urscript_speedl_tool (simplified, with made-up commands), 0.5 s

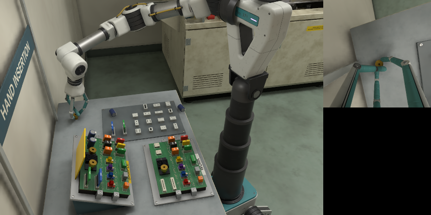R -412 870 1076, -22 97 13, 82 26 -50, 29, tips 0 26 183, 17 9 201, -16 8 200. Base. Camera 892, 0 61 79, 100 1 0

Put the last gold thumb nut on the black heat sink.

speedl(in_tool([0.000, -0.005, -0.024, 0.00, 0.00, 0.00]), a=5)
rq_move(234)
set_thumb([0.000, 0.000, 0.000])
set_index([0.000, 0.000, 0.000])
set_middle([0.000, 0.000, 0.000])
set_base([0.000, 0.000, 0.000])
